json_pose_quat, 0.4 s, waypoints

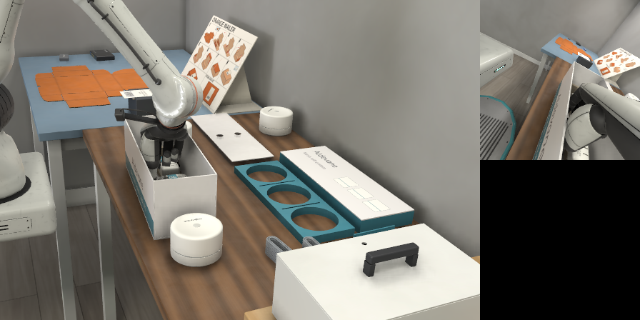R 412 6 45, -12 2 -99, 16 99 0, 4, tips 21 48 177, 22 85 178, 9 62 105, -14 57 93, -31 56 84. Base. Camera 119 -1203 655, 37 84 -41, 92 -38 5
{"arm": {"position": [0.412, 0.006, 0.045], "rotation": [0.061, -0.079, -0.995, -0.003], "gripper": 0.004, "thumb": [0.021, 0.048, 0.177], "index": [0.022, 0.085, 0.178], "middle": [0.009, 0.062, 0.105], "ring": [-0.014, 0.057, 0.093], "little": [-0.031, 0.056, 0.084]}, "base": [0.000, 0.000, 0.000]}

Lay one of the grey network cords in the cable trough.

{"arm": {"position": [0.413, 0.005, 0.163], "gripper": 0.005, "index": [0.022, 0.085, 0.179], "ring": [-0.014, 0.058, 0.094], "little": [-0.031, 0.055, 0.084]}}
